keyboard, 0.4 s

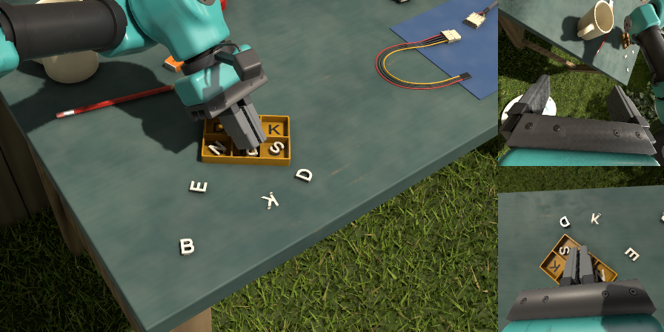R 19 573 513, 47 74 -48, -71 -1 -71, 3. L -450 418 593, 65 75 12, 65 -46 -60, 94. Camera 606, 3 78 63, 100 -3 0

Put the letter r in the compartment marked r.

R> f4 z2
